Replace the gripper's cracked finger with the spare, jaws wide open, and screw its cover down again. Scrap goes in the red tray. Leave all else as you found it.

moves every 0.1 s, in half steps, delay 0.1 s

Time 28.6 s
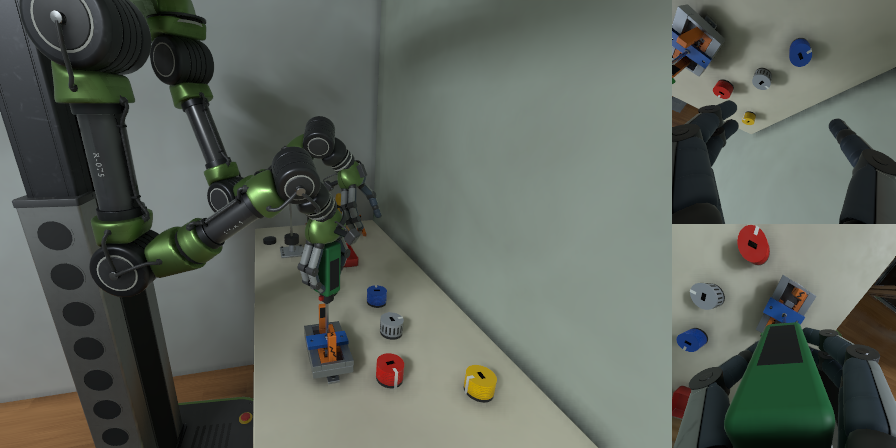C520 R490589403500600499432499427035t500473645i512526646m488526646e401573391 L515574455535591477554500584102t500560646i512441647m488441647e419568486

R496508500
hold
hold
hold
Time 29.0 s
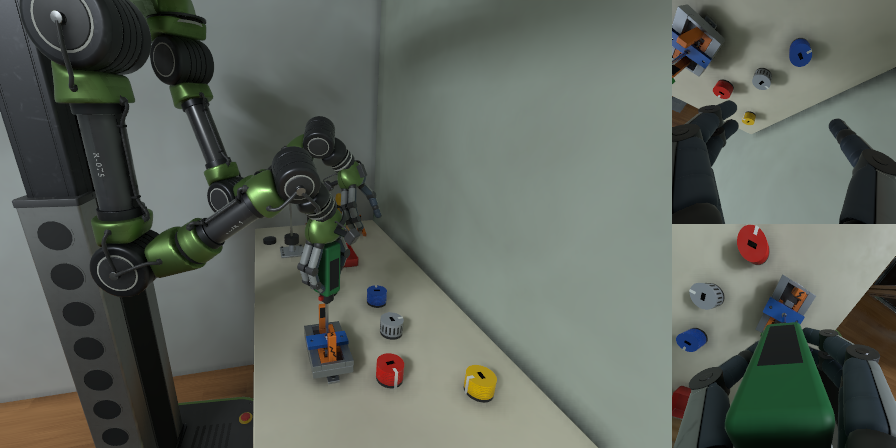C520 R490589403500600499432499427035t500473645i512526646m488526646e401573391 L515574455535591477554500584102t500560646i512441647m488441647e419568486

hold
hold
hold
R498510500
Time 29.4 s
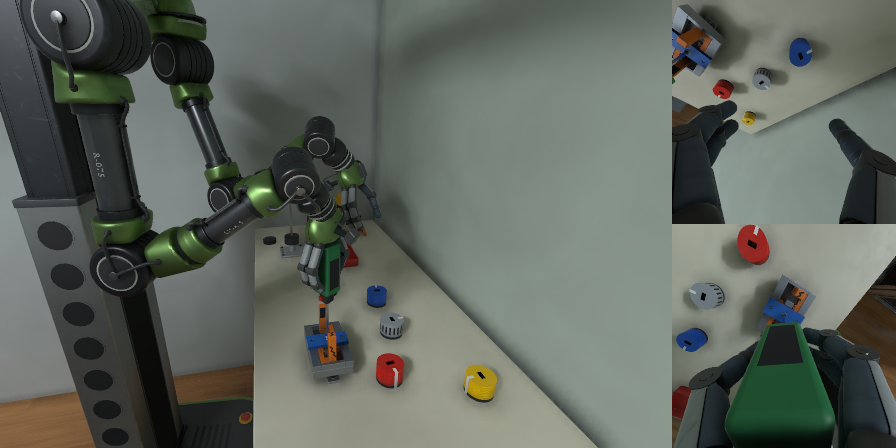C520 R490589403500600499432499427035t500473645i512526646m488526646e401573391 L515574455535591477554500584102t500560646i512441647m488441647e419568486

hold
hold
hold
R496480498 L492510483504506502500
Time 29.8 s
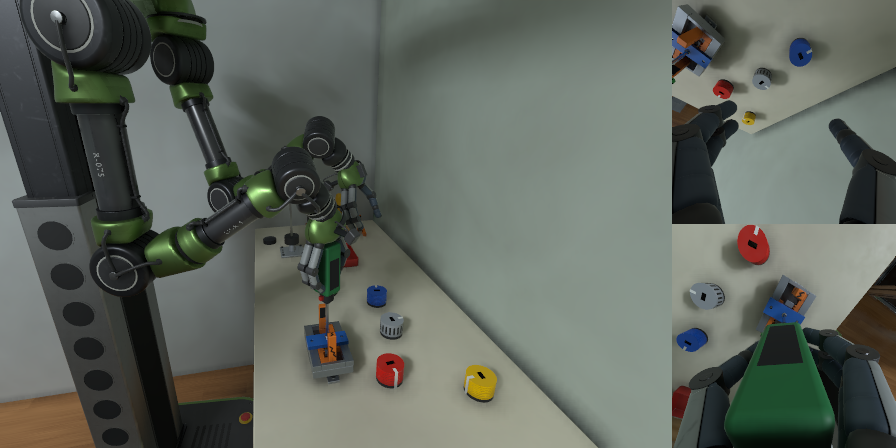C520 R490589403500600499432499427035t500473645i512526646m488526646e401573391 L515574455536591477554500584102t500560646i512441647m488441647e419568486

R495454491502502502500 L484522462505514507500
R487434470505510507500 L467540430511526511500
R476430443509522511500 L454554405515538514500
R464450406516538516500 L442570383520548516500
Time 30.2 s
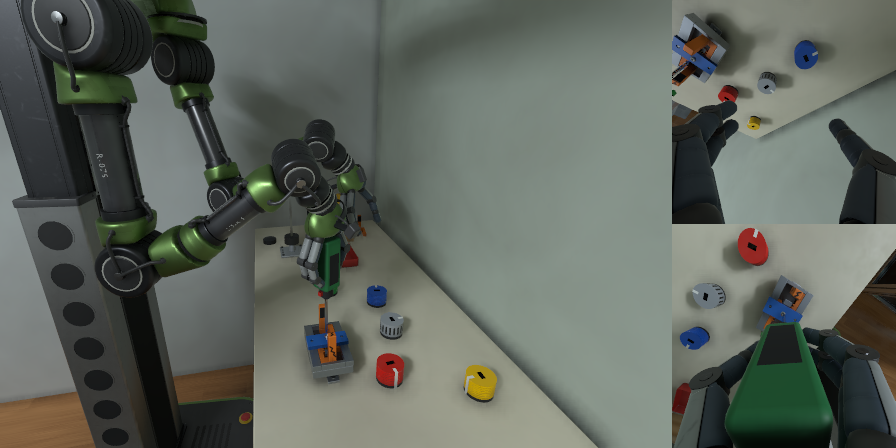C520 R490584401499600500431499427036t500473645i512526646m488526646e404573391 L513577450531592477559500581102t500560646i512441647m488441647e419568485

R456472377522550516500 L439578373524554519500
R455486357527558515500 L437584369526558519500
R455488349527562511500 L437586367528560519500
R458486345526562505500 L437586367528560519500
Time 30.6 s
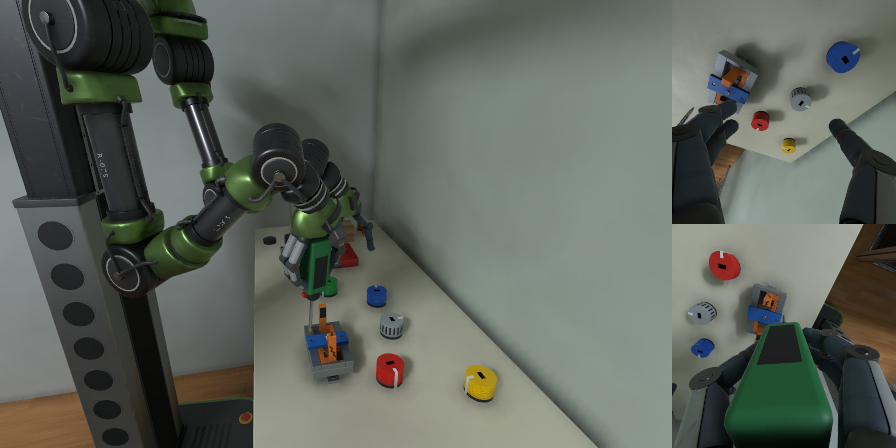C520 R483578384492599512416500446036t500473645i512526646m488526646e406573390 L503589430516597483579497561102t500560646i512441647m488441647e418567479

R458484347524560502500 L437586371526558517500
R459484355522556500500 L443586392523550514500
R459486369522548500500 L452586417517538510500
R464490398516538500500 L469576449510524505500
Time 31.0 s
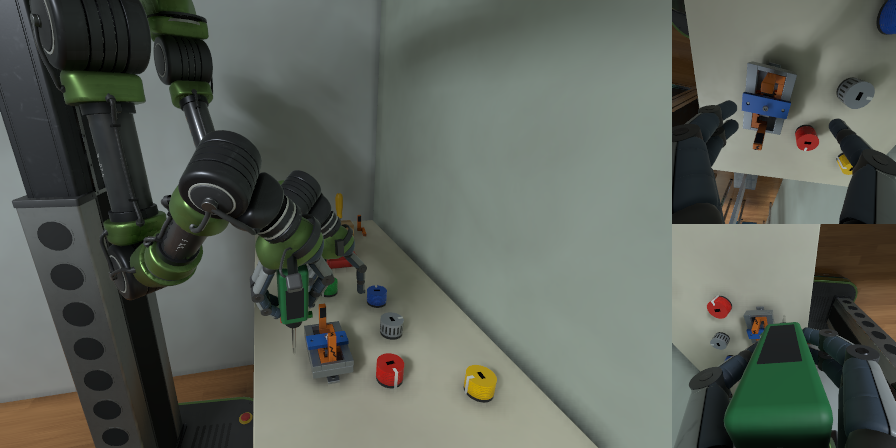C520 R477576360497596529403503478036t500473645i512526646m488526646e409573387 L493604409503600496595499531102t500560646i512441647m488441647e419564470

R473492429512526499500 L482564476
R484494460 L493540493
R492496483502506500500
L498506502498500500500
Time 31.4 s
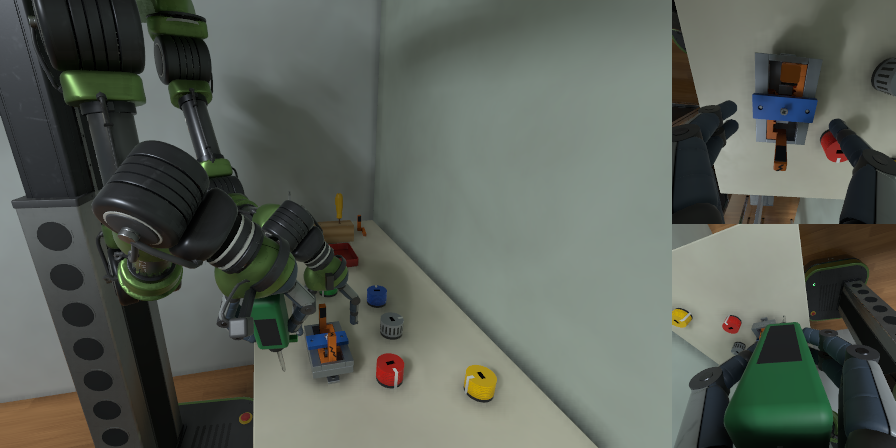C520 R473575345503593538400505496036t500473645i512526646m488526646e412572382 L490615402500600501598500521102t500560646i512441647m488441647e419563466

hold
hold
L498498502
L498506502
L500520502498500502500
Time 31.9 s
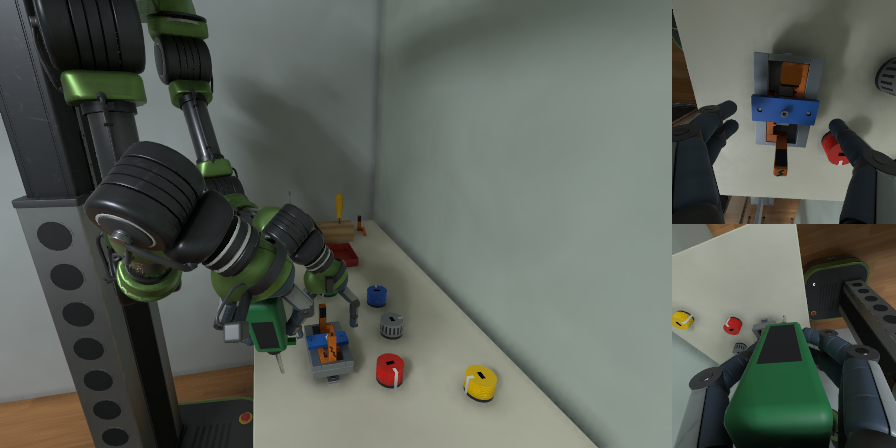C520 R472575345503592538400505497036t500473645i512526646m488526646e412572382 L490616402500600500598500521102t500560646i512441647m488441647e419563467

L500534502498500504500
L500540502
L500536502
hold
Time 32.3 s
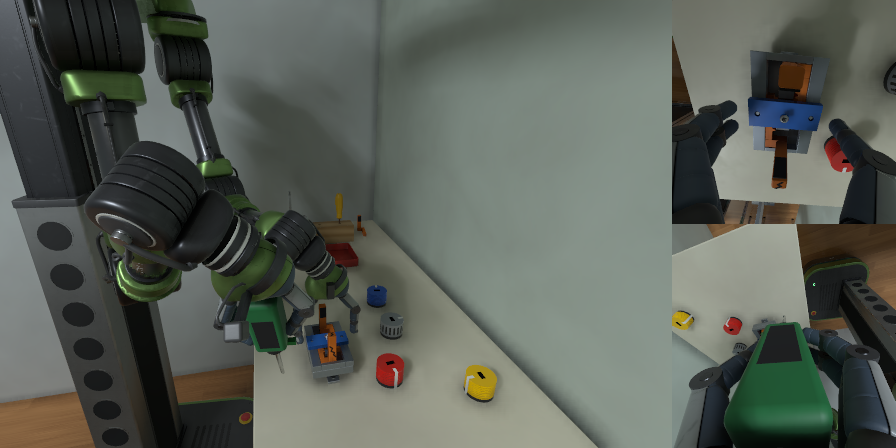C520 R472575345503593538400505497036t500473645i512526646m488526646e412572382 L490621402498600499598502521102t500560646i512441647m488441647e419563467

hold
hold
hold
hold
Lt500497500i500504500m500504500
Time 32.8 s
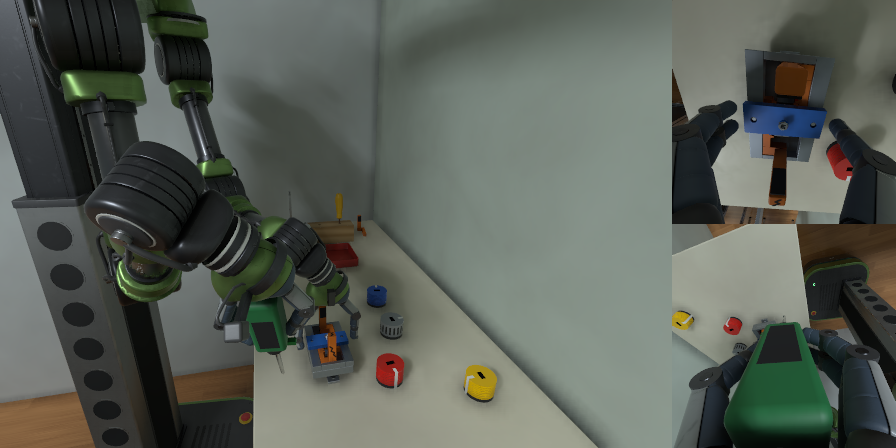C520 R472575345503593538400505497036t500473645i512526646m488526646e412572382 L490624402498600499598502521102t500560646i512441647m488441647e419562467

Lt500496500i500505500
Li500505500m500504500
Lt500496500i500505500m500505500
Lt500496500i500505500
Lt500496500i500505500m500505500
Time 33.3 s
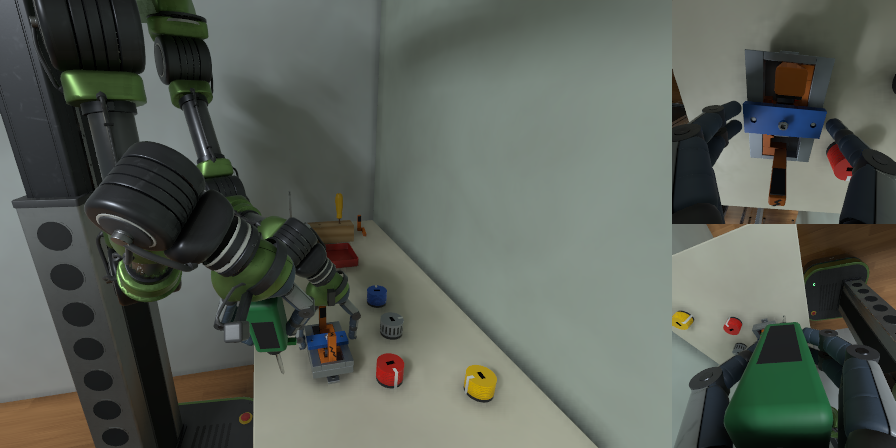C520 R472575345503593538400505497036t500473645i512526646m488526646e412572382 L490624402498600499598502521093t500556646i512447646m488446647e419562467

Lt500496500i500505500m500505500
Lt500496500i500501500m500505500
Lt500500499i500501500m500501500
Lt500495500i500505500m500504500
L498498502t500489500i500510500m500508500
Lt500486500i500512500m500511500
L498496502
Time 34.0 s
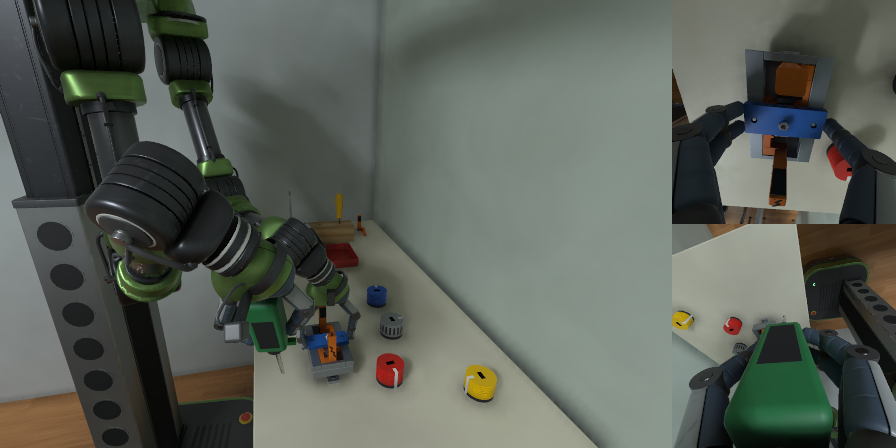C520 R472575345503593538400505497036t500473645i512526646m488526646e412572382 L490624402498600499598502521084t500551645i512450646m488450646e419562467

L498480502t500485500i500514500m500513500
L500462502
L502438502502498502500
L509420507502496504500
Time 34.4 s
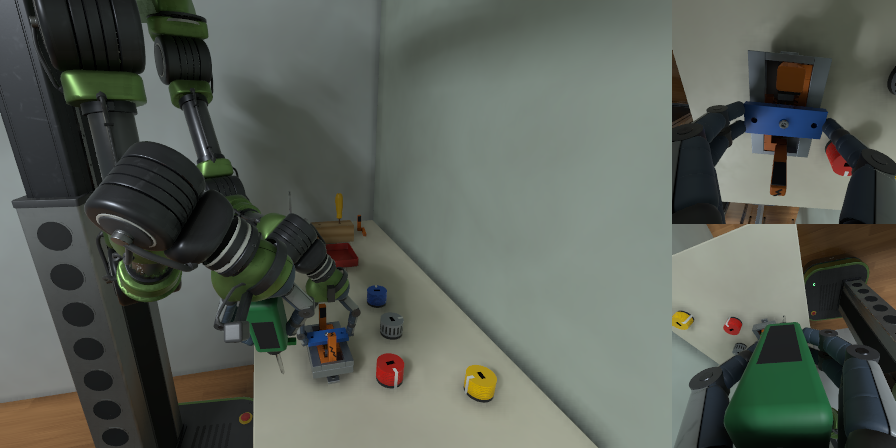C520 R472575345503593538400505497036t500473645i512526646m488526646e412572382 L490620402498600499598502521083t500551645i512451646m488451647e419563467

L525404529505494511500
L544402559506492517500
L556424596506494519500
L557458629506498519500
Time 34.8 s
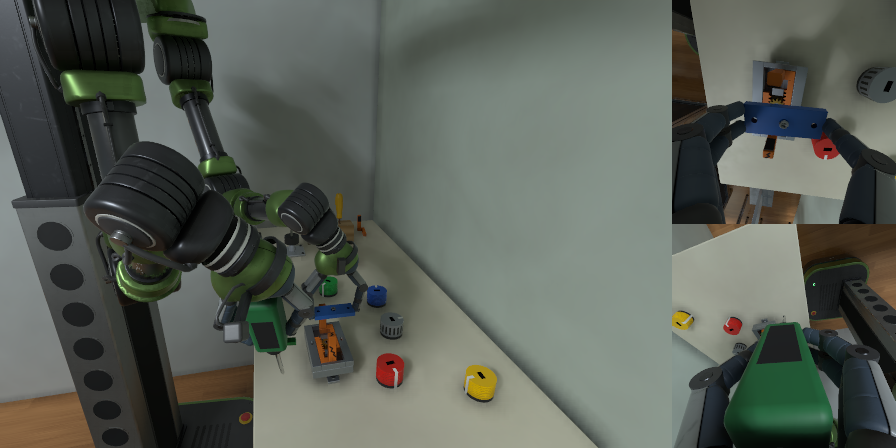C520 R472575344503592538400505497036t500473645i512526646m488526646e412572382 L495606408492600501597507525083t500551645i512451646m488451647e423561466

L543502649503504514500
L524534655501508508500
L497562648500514502500
L472576638496522496500
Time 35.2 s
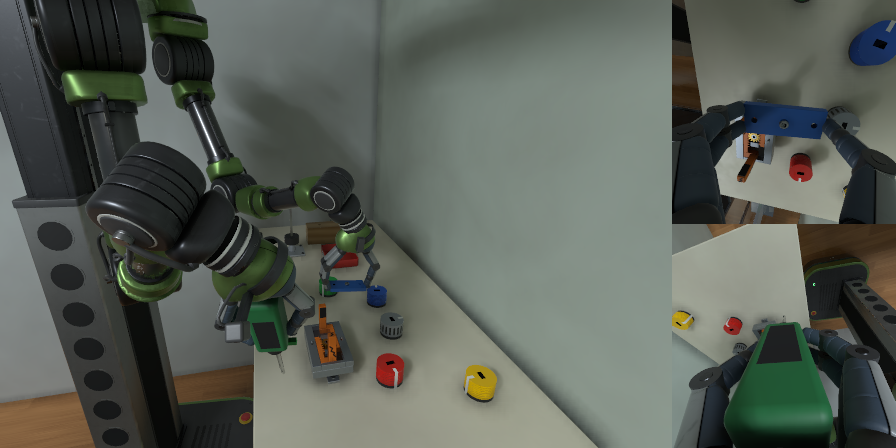C520 R473575345503593538400505497036t500473645i512526646m488526646e412572382 L502606431484599503596515523083t500551645i512451646m488451647e426563474

L443586619495530487500
L421590598494534483500
L417582568492534481500
L425572542494528483500
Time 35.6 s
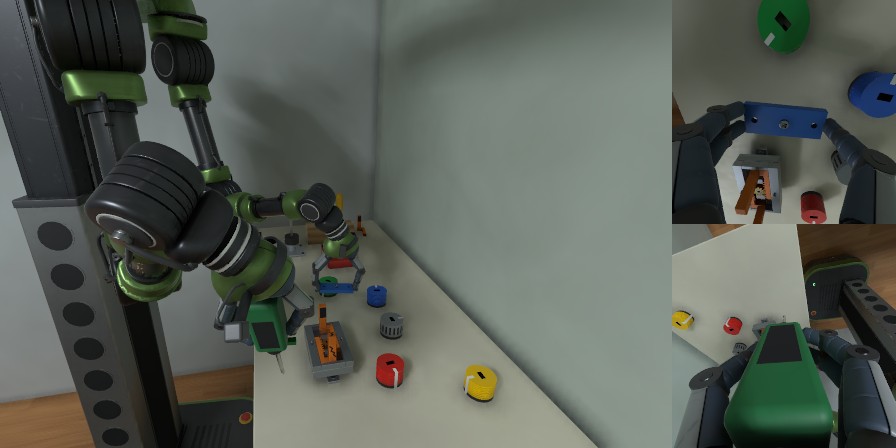C520 R472575345503593538400505497036t500473645i512526646m488526646e412572382 L495618448489599503599510509083t500551645i512451646m488451647e410571490

L448560521495520487500
L469554509
L486548503498504496500
L494542501
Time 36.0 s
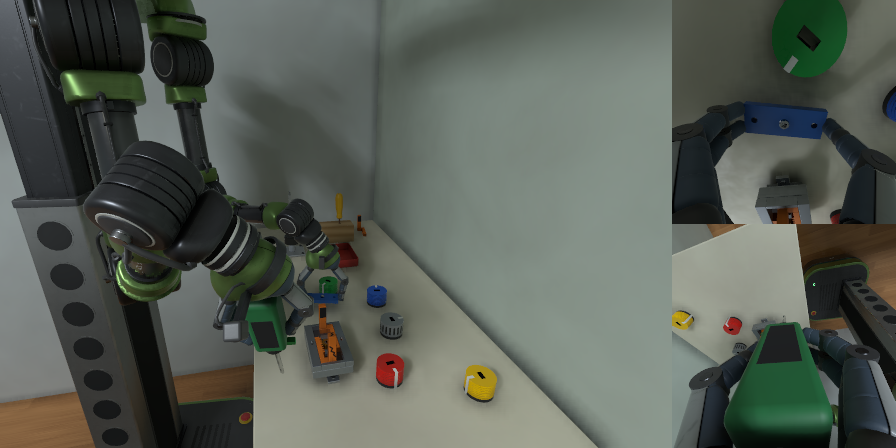C520 R472575345503593538400505497036t500473645i512526646m488526646e412572382 L485630453498600501600502496083t500551645i512451646m488451647e395573498

L496528502
L496514502
hold
hold
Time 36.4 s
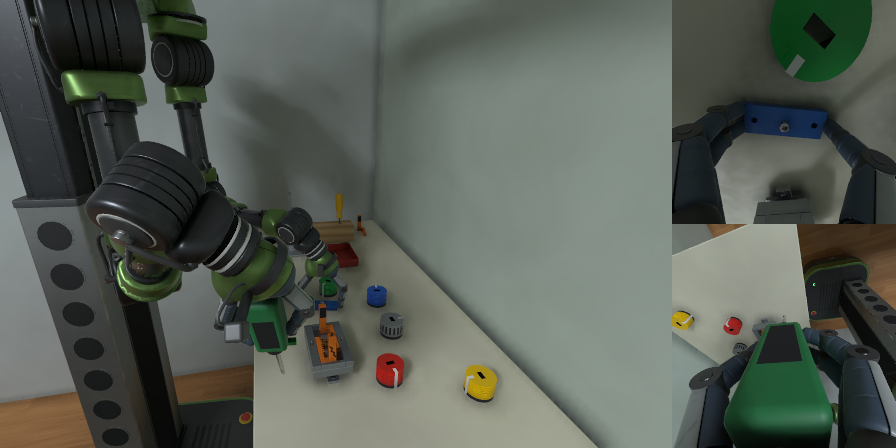C520 R472575345503593538400505497036t500473645i512526646m488526646e412572382 L485635453498600500600502496083t500551645i512451646m488451647e394573499

L498500502
R498496502
hold
Lt500489500i500510500m500509500
Lt500496500i500503500m500503500
Lt500501500i500499500m500499500
Lt500502500i500498500m500498500
Lt500503500i500497500m500497500
Lt500504500i500496500m500496500
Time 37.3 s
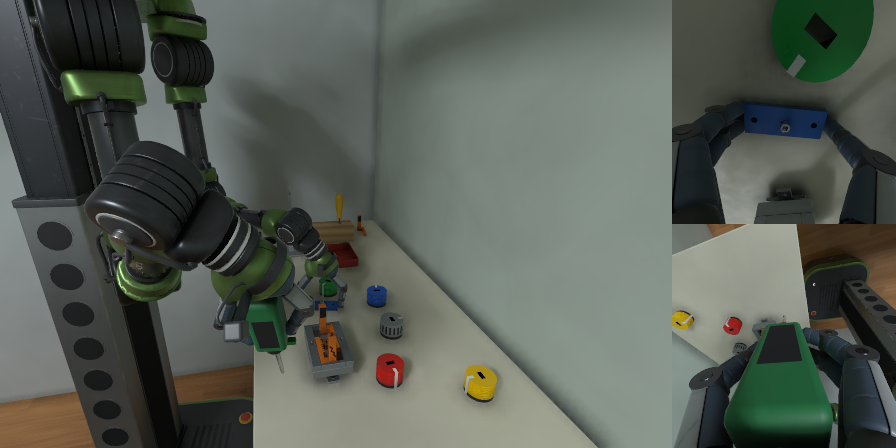C520 R472575345503593538400505497036t500473645i512526646m488526646e412572382 L485635453499600500600501496087t500553645i512449646m488449647e394573499

Li500497500
Lt500503500m500498500
L498496502t500502500
L502478500500500502500t500502500
L508456497502496504500t500501500
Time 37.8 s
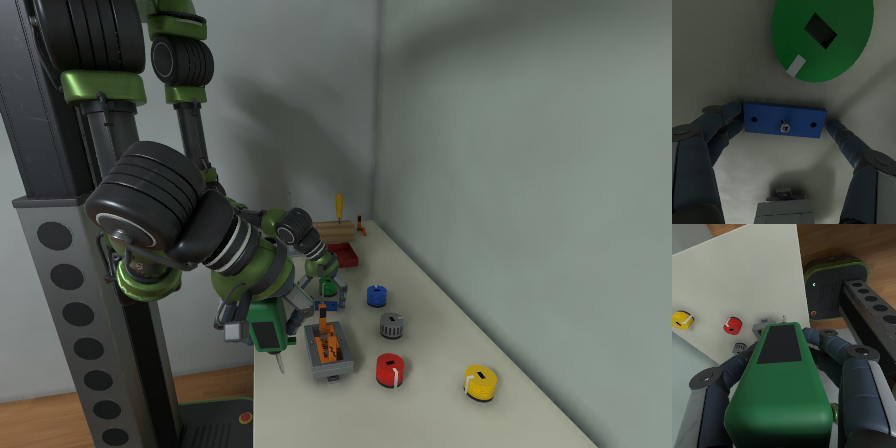C520 R472575345503593538400505497036t500473645i512526646m488526646e412572382 L485635453498600500600502496094t500556645i512446646m488446647e394573499

L528430487505488513500t500499500
L549416473510476521500
L572406447515458532500
L582402422518444538500
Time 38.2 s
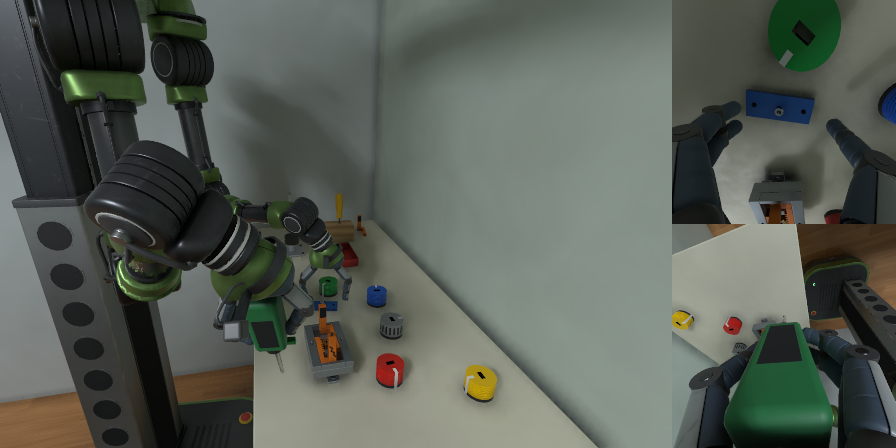C520 R472575345503593538400505497036t500473645i512526646m488526646e412572382 L488626451493600502600507501094t500557645i512446646m488446647e401572495

L569398393519434532500
L545400374518432520500
L513418357514440499500
L488440346510448483500
